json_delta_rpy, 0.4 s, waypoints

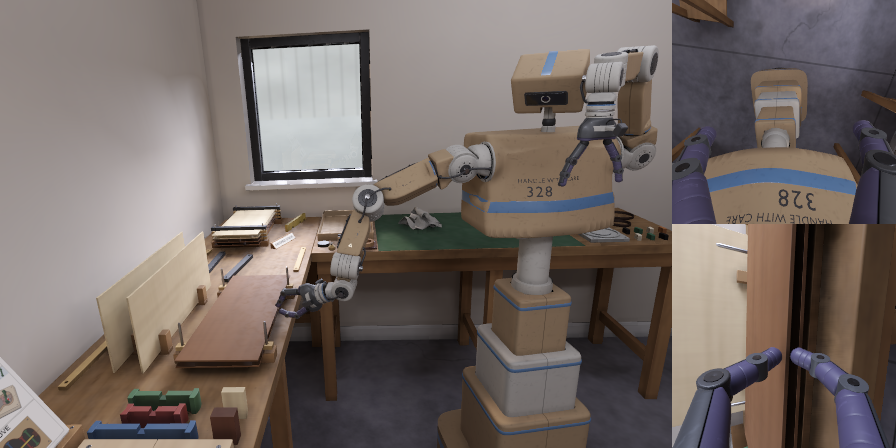R 8 -845 60, -40 -82 -41, 7 42 -91, 7, tips 0 -10 144, 0 14 146. L 279 -51 465, 0 0 -100, 0 -100 0, 126, tips 0 75 146, 0 -74 147. Base. Camera 1227 -791 688, -95 10 -29, 12 99 -5

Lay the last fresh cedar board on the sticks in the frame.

{"right": {"position": {"x": -1.4, "y": -7.5, "z": 5.5}, "rotation": {"roll": 0.0, "pitch": 0.0, "yaw": -0.1}, "grip": 0.10, "thumb": {"thumb_x": 0.0, "thumb_y": -3.6, "thumb_z": 1.1}, "index": {"index_x": 0.0, "index_y": 0.9, "index_z": 0.2}}, "left": {"position": {"x": -0.1, "y": -0.2, "z": 0.0}}, "base": {"forward": 0.0, "left": 0.2, "turn_left": 0.0}}
